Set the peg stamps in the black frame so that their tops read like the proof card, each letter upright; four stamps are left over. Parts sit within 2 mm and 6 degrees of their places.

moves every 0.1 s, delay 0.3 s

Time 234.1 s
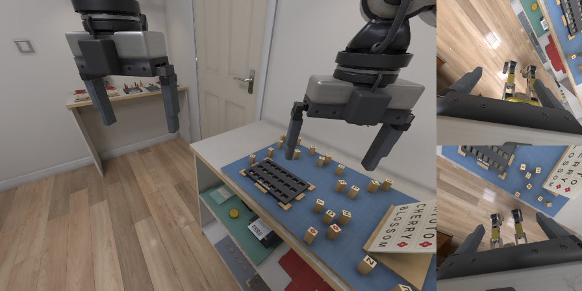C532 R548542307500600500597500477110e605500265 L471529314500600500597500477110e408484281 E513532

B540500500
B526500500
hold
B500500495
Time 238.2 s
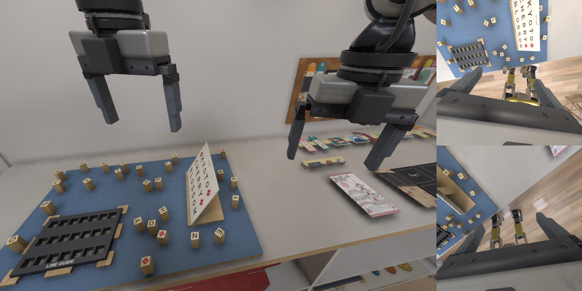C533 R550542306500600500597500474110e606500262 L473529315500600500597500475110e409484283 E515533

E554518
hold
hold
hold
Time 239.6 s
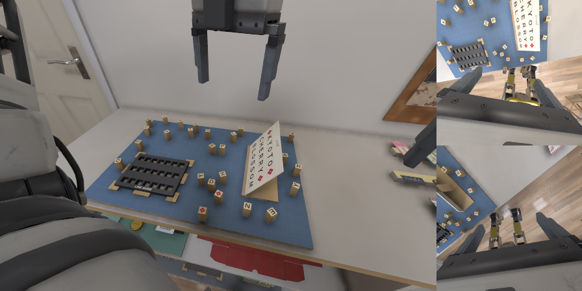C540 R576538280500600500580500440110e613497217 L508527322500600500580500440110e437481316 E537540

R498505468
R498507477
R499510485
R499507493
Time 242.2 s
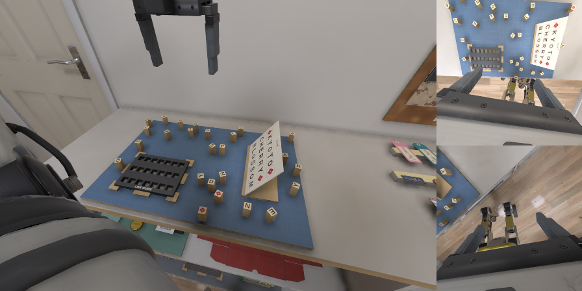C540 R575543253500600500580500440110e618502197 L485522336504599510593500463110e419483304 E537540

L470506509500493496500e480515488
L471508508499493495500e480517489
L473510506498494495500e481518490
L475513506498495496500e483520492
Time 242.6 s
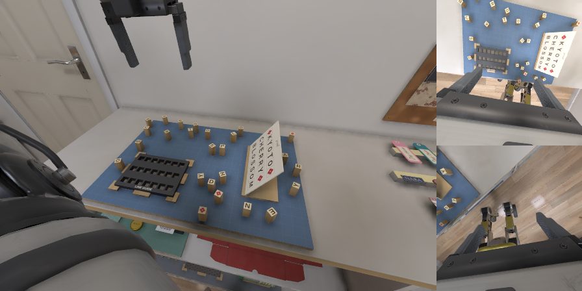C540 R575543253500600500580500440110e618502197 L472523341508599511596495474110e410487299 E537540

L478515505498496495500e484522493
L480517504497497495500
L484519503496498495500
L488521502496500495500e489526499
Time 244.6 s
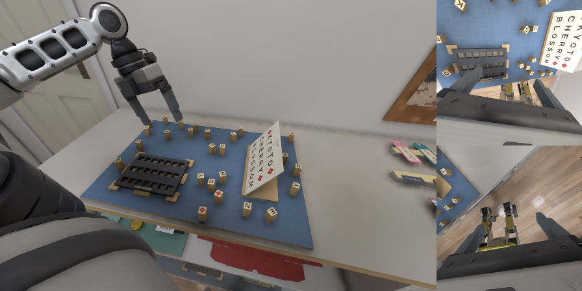C540 R575543253500600500580500440110e618501197 L467559346530594487586467461110e399530307 E537540

L508504501502507504500
L506502502503506505500
L505500502504506505500e508495508
L503500503504505505500e507494507
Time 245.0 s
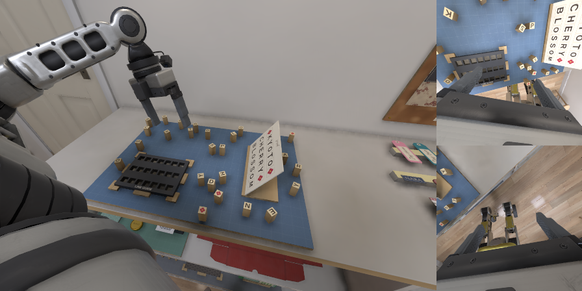C540 R575543253500600500580500440110e618502197 L472561346524596487582473449110e403529312 E537540

L502500503503505504500e506495505
Re499500500 L500499503503504504500e504488503
L499498503504503505500
L498496504504503506500
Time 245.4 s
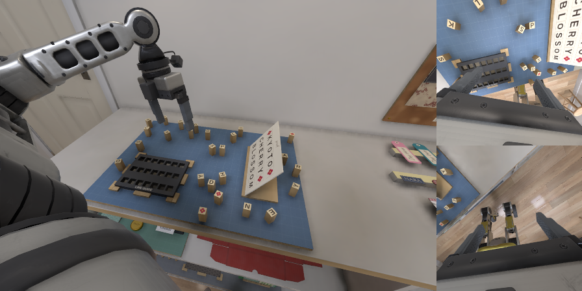C540 R575544253500600500580500440110e618502197 L474563347515598490579482441110e406528316 E537540

L497496505504503506500e503486501
L497498504503502504500e502489500
L497498503503502503500e501490499
L497498502502501503500
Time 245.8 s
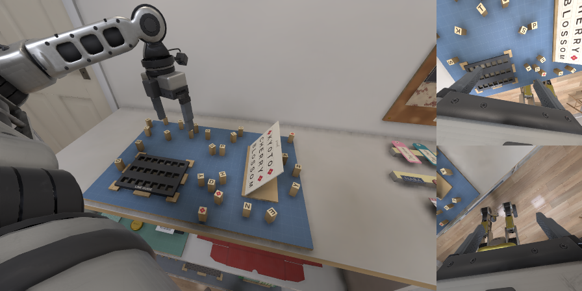C540 R575543253500600500580500440110e618502197 L474561349508600494577490437110e408524317 E537540

L497498502502501503500
L497499502
L497499502501501502500e500495499
L498499502501500502500
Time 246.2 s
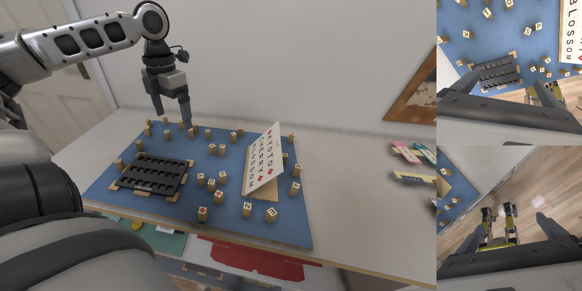C540 R575543253500600500580500440110e618502197 L472560350504600498576496435110e408519317 E537540

L499499501501500501500
hold
hold
hold
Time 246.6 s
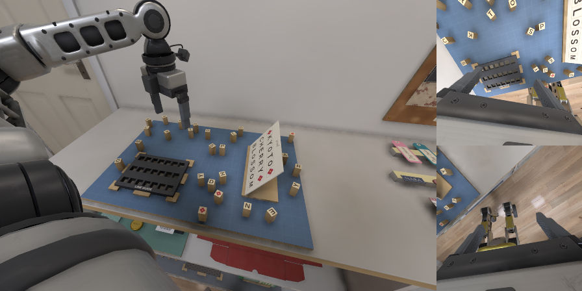C540 R575543253500600500580500440110e618502197 L471560351500600500575500434110e409518317 E537540

L514500495500504500460
L530501489499509501460e518483512
L542501485499515502460e528481518
L548502483498521502460e536479520
L552501482498526502500
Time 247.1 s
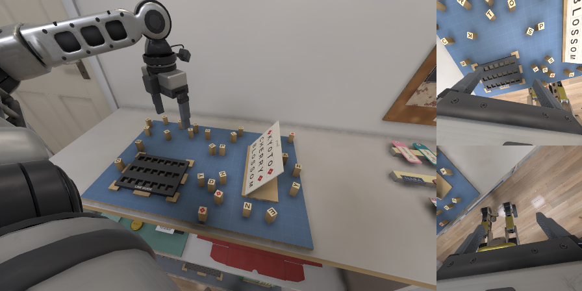C540 R575543253500600500580500440110e618502197 L473560350500600500573500432090e410516318 E537540

L555501481498529502500
L556502481499530503500
L555502481499531503500e559481511
L555502481499531503500e560486507
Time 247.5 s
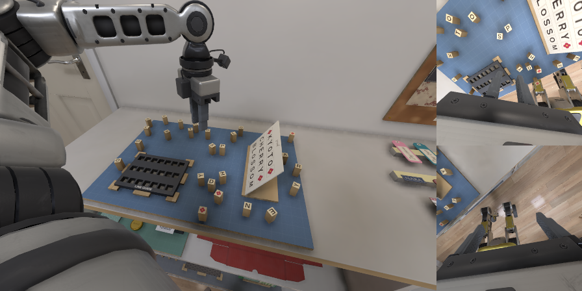C540 R575543253500600500580500440110e618501197 L494560343496600498550500413030e426506326 E537540

L556503482500530503500e561492503
L555506482501530503500e561497499
L554508482501530503500e560501495
L553513483501527502500e558505491
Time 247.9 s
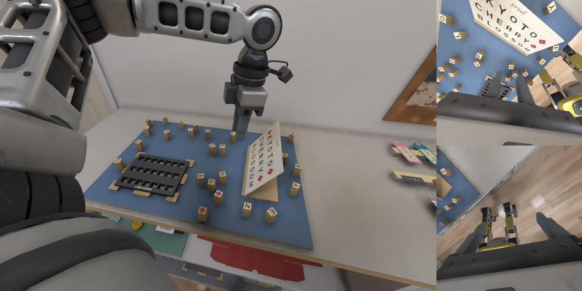C540 R575543253500600500580500440110e618501197 L515561335491600499511500401030e452498331 E537540

L550519484501522502500
L538530487501516501500
L525539491501510500500
L514537496
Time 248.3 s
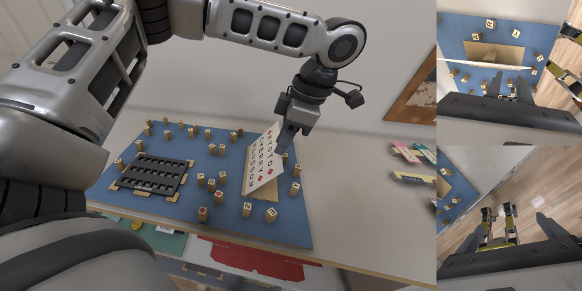C540 R575543253500600500580500440110e618502197 L539565327486599505466500406030e479499329 E537540

L507530498e512513499
L503518500
L501507500
L499502500500500500500
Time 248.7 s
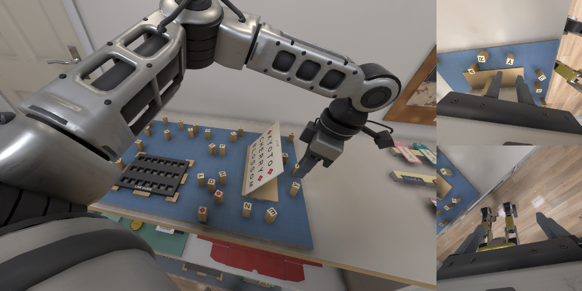C540 R575543253500600500580500440110e618502197 L555580321485599509447499415030e494507327 E537540

hold
hold
hold
L500510501
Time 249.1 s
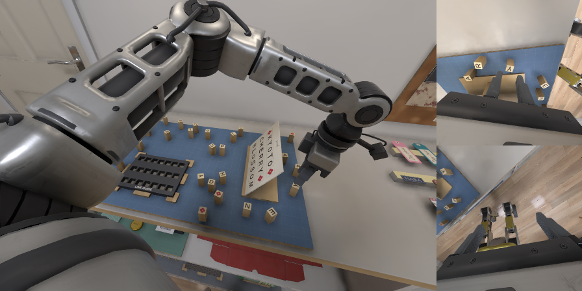C540 R575543253500600500580500440110e618502197 L555586321486599509447500415030e495510327 E537540

L500519501500501500500
L500519501
L500515500
L500514500
L500514500
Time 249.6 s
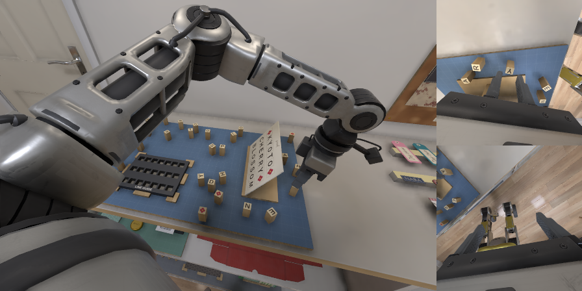C540 R575543253500600500580500440110e618502197 L555590321486599509446500416030e496512328 E537540

L500509500
L500505500500500500470
hold
hold
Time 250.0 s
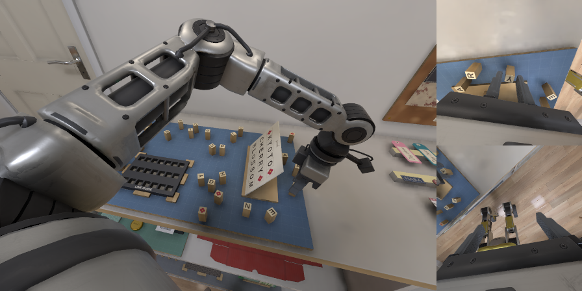C540 R575543253500600500580500440110e618502197 L555596321486599509446500416030e497516328 E537540

hold
L500498500
L500492500e500492498
L500484500
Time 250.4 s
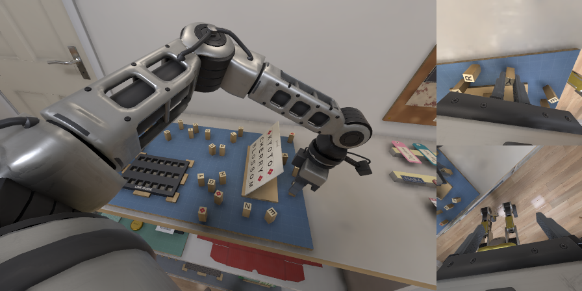C540 R575543253500600500580500440110e618502197 L555598321486599509446500416017e497516328 E537540

L500476500
L500471500
L500467500500502500500
L500464500500506500500
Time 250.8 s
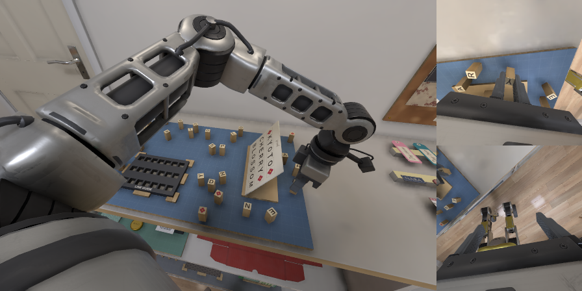C540 R575543253500600500580500440110e618502197 L555594321486599509446500416017e497513327 E537540

L500458501500510500500e494478495
L497452501500513500500
L484453503500516500500
L468460505500519501500
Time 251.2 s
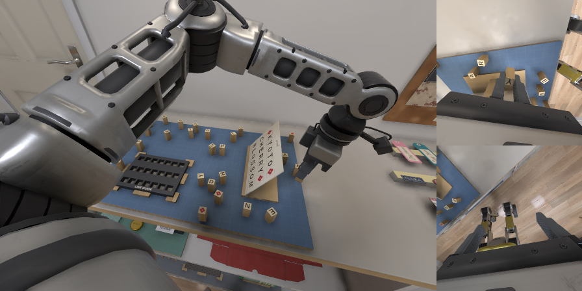C540 R575543253500600500580500440110e618502197 L555579322486599510442500418017e494507327 E537540

L455473508500520501500e452486509
L448485509500520500500e444493510
L444495510500519500500e439501510
L443500510500519501500e438508507
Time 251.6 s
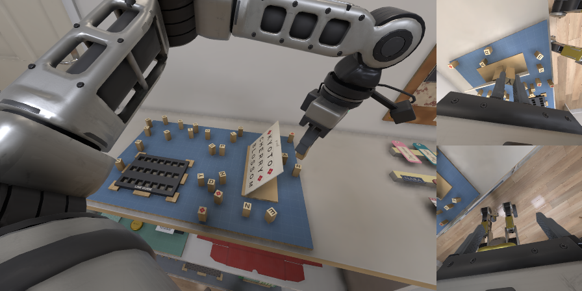C540 R575543253500600500580500440110e618502197 L548560323489599513424500435017e483498327 E537540

L443506509500520501500e438516504
L444510509500520501500e437522500
L445514509500519501500e438525494
L446518509500519501500e438530488
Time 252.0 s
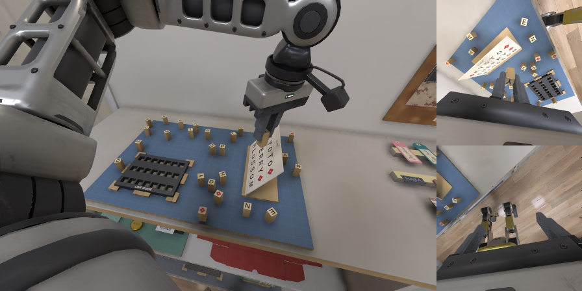C540 R575543253500600500580500440110e618502197 L525556327494599516408501460017e457497331 E537540

L448522508500520500500
L449526508500519500500
L451529508500517501500
L453531507500514501500
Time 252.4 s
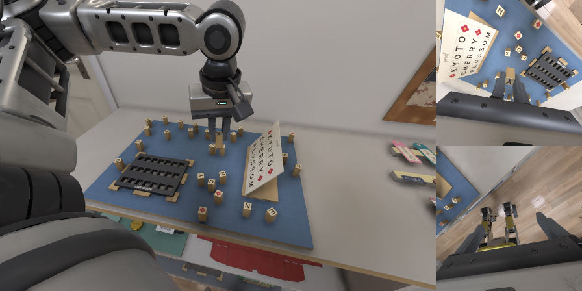C540 R575543253500600500580500440110e618502197 L500561331498599517401500489017e429508329 E537540

L456531507500510501500
L460529506500506501500
L470525504500503500500
L481523503e487516477
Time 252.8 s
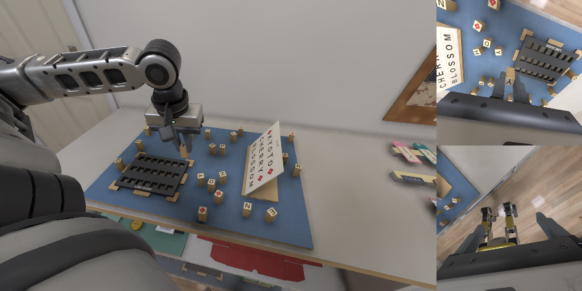C540 R575543253500600500580500440110e618502197 L478574334503599517401501515017e406528315 E537540

L491522502e495509489
L498521501
L500516500
L500508500
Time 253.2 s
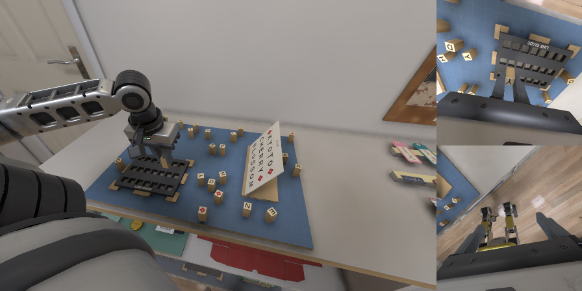C540 R575543253500600500580500440110e618502197 L465586336504599516402501521017e396539301 E537540

L500503500
hold
hold
hold
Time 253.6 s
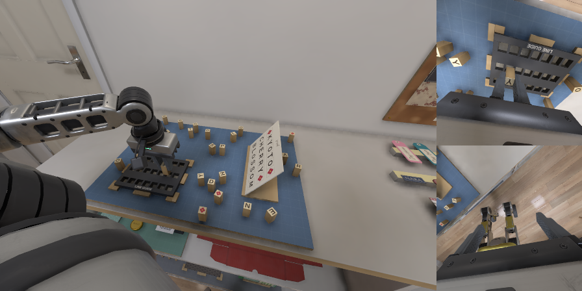C540 R575543253500600500580500440110e618502197 L464592336504599516402500521017e395539300 E537540

L501500500
L502502500500501500500
L502505500
L500508500
L500510501
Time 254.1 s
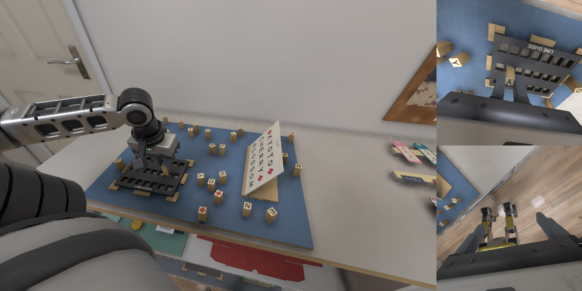C540 R575543253500600500580500440110e618501197 L465593336504599516402500521017e395539300 E537540

L500510500
L500506500
hold
hold
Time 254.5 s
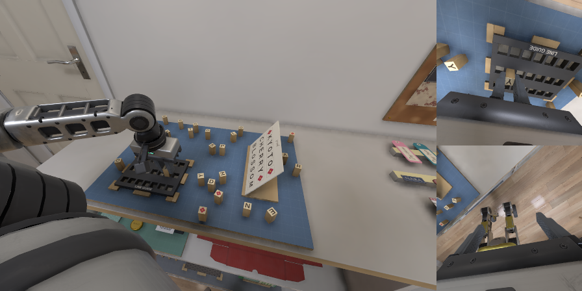C540 R575543253500600500580500440110e618501197 L465596336504599516402500522017e396538301 E537540

L500501500500500500513
hold
hold
hold
L500498500
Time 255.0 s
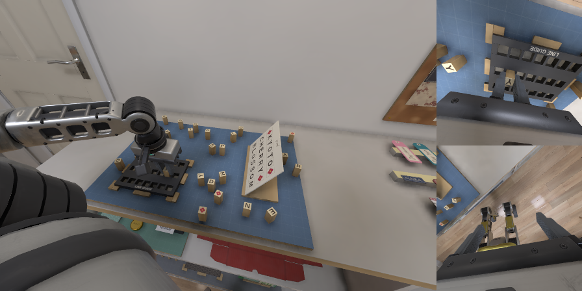C540 R575543253500600500580500440110e618502197 L465597336504599516402500522021e396538301 E537540

L500494500
L500489500
L500483500
L501479499500499500500
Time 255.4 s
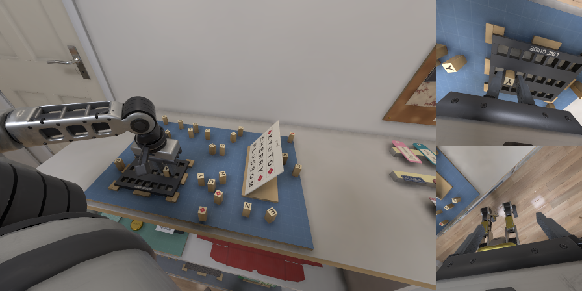C540 R575543253500600500580500440110e618502197 L465597336504599516402500522030e396538301 E537540

L506482497499494500500
L512488494498489501500
L521494488497480501500
L529498483496471500500
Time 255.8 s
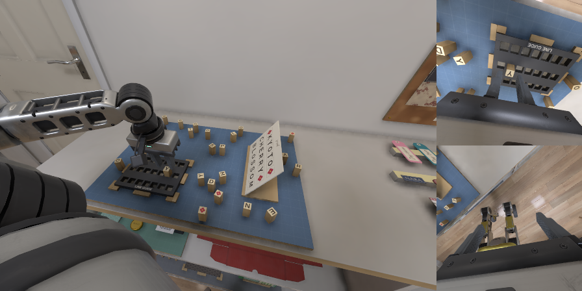C540 R575543253500600500580500440110e618502197 L465590336504599517402500521030e395538301 E537540

L536500479495465499500
L541501476495460498500e545471541
L543501475495458498500e549470537
L543500476495458497500
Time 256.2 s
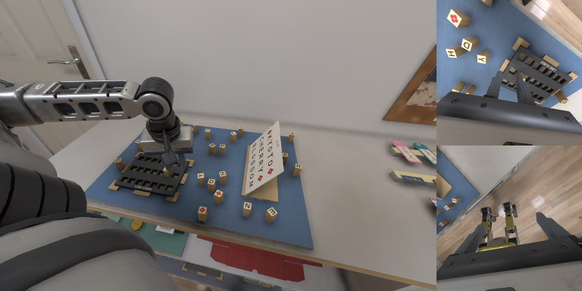C540 R575543253500600500580500440110e618501197 L476587330498599512401500485030e403531312 E537540

L539500478496462496500
L532501482497469496500
L523505488498478497500
L515509492498486498500
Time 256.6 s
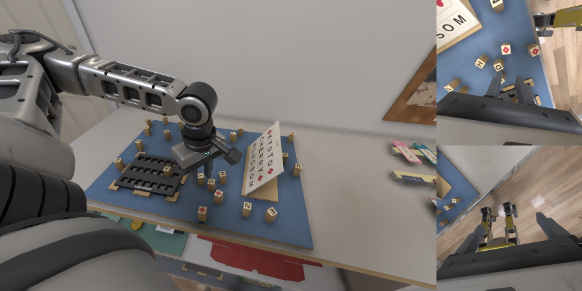C540 R575543253500600500580500440110e618501197 L494587319497600503428500431030e424519329 E537540

L507508497499493499500
L501504499
L500501500
hold
